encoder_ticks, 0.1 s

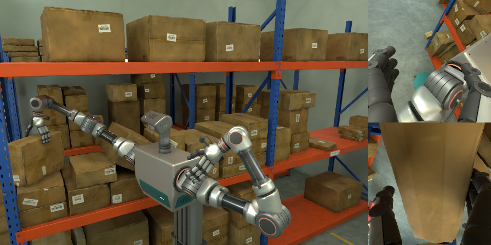R joints 143 60 -122 29 -97 107 15, 488 -768 1525, 11 -18 -98, -56 80 -21, 126, tips 0 -75 145, 23 72 146, 0 73 146, -23 73 147. L joints 137 100 -54 129 -32 97 -60, 148 315 1569, 51 -61 -61, -60 -76 25, 116, tips 0 68 145, 23 -66 147, 0 -66 147, -23 -66 147. Torso joints 925. Base. Camera 865 1097 1997, -64 -74 -22, -76 65 0
3669,2727,665,2379,947,3265,2216,126,0,-75,145,23,72,146,0,73,146,-23,73,147,3604,3187,1436,3516,1687,3150,1370,116,0,68,145,23,-66,147,0,-66,147,-23,-66,147,925,0,0,2048

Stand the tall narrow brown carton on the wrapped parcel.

3666,2725,665,2373,948,3263,2213,122,0,-72,145,23,71,146,0,67,146,-23,68,146,3603,3186,1436,3517,1686,3148,1371,117,0,68,145,23,-66,147,0,-66,147,-23,-66,147,925,0,0,2048
